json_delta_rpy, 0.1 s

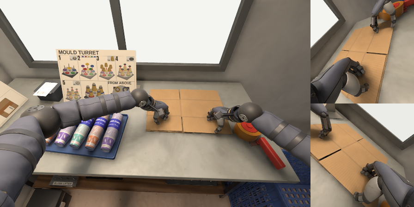R 570 -250 810, -5 8 -100, 98 21 -3, 59, tips 15 10 124, 21 83 125, 4 85 125, -12 83 122, -28 85 109. L 583 4 806, -9 -4 -99, -74 67 4, 30, tips 15 -24 125, 21 -69 125, 4 -69 125, -12 -70 122, -27 -72 109. Base. Head 4 46. Camera 128 6 1392, 70 4 -72, 6 -100 0

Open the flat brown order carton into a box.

{"right": {"position": {"x": -1.6, "y": 0.4, "z": 0.9}, "rotation": {"roll": -0.1, "pitch": 0.4, "yaw": 0.7}, "grip": 0.58}, "left": {"position": {"x": -5.8, "y": -0.2, "z": 0.2}, "rotation": {"roll": -0.2, "pitch": -0.3, "yaw": 1.1}, "grip": 0.32}}
